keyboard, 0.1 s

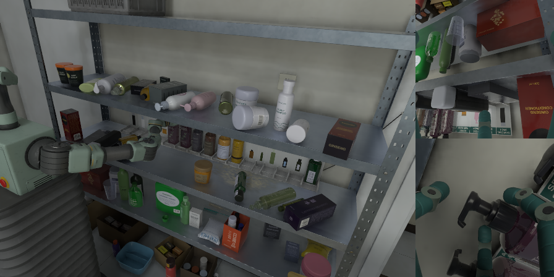R -110 557 1478, 66 -7 75, 3 100 7, 64, tips 0 -51 147, 28 16 151, -32 19 152. L -930 740 1302, 43 85 30, -85 27 45, 142, tips 0 82 147, 71 -41 147, -71 -41 147. Base. Camera 1766, 2 44 90, 100 -5 0

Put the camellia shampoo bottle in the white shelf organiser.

R> f1 z12 index 2 2 -1 middle -2 1 -2
